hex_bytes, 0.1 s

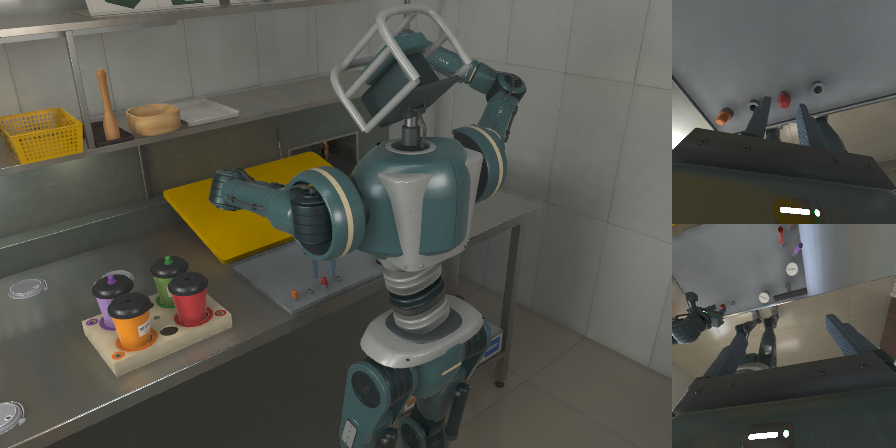R 183 467 1682, 0 100 0, 79 0 61, 110. L -51 850 1473, 0 100 0, 99 0 15, 36. Base. Camera 902, -1 43 90, 100 2 0

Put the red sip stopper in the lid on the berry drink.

800800800800800800000804801833800800800BA6800800800
